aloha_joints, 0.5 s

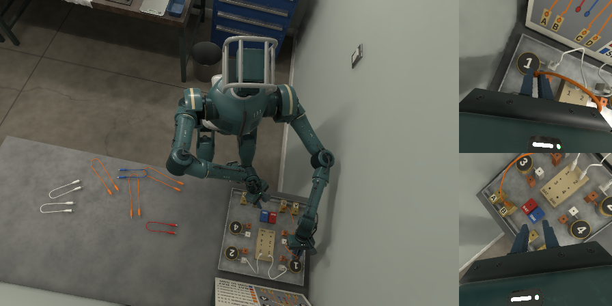R joints 110 15 -111 105 79 -48 54, 468 68 954, 38 37 -85, 70 -72 0, 29. L joints 80 27 -85 58 66 -54 29, 716 199 885, 57 -8 -82, -14 -99 0, 11. Torso joints 356. Base. Camera 740 -279 2203, -39 17 -91, 14 98 12
[1.394, 0.471, -1.488, 1.011, 1.155, -0.935, 0.506, 0.10, 1.917, 0.254, -1.945, 1.824, 1.373, -0.835, 0.935, 0.26, 0.356, 0.000, 0.000, 0.000]

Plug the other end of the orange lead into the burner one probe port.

[1.376, 0.435, -1.492, 1.010, 1.130, -0.925, 0.527, 0.00, 1.859, 0.347, -1.939, 1.670, 1.515, -0.796, 0.587, 0.26, 0.357, 0.000, 0.000, 0.000]
